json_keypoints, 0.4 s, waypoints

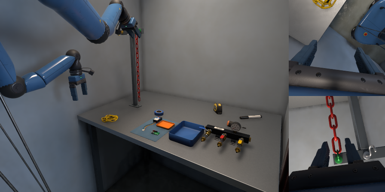R 825 40 511, 78 1 -62, -1 100 0, 40. L 478 210 181, 3 -1 -100, -93 -37 -2, 94. Base. Camera -116 -621 457, 80 52 -29, 54 -84 -3
{"right": {"points": [730.4, 38.9, 585.8, 825.0, 10.0, 511.4, 824.3, 70.1, 511.6]}, "left": {"points": [474.2, 211.4, 300.7, 425.0, 188.6, 179.5, 530.8, 231.0, 182.2]}, "base": [0.0, 0.0, 0.000]}

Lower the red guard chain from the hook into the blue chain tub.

{"right": {"points": [735.5, 37.8, 586.6, 830.5, 10.0, 512.5, 829.2, 70.1, 512.6]}, "left": {"points": [473.4, 211.5, 301.3, 424.2, 188.7, 180.0, 530.1, 231.0, 182.7]}, "base": [-0.1, -0.3, -0.001]}
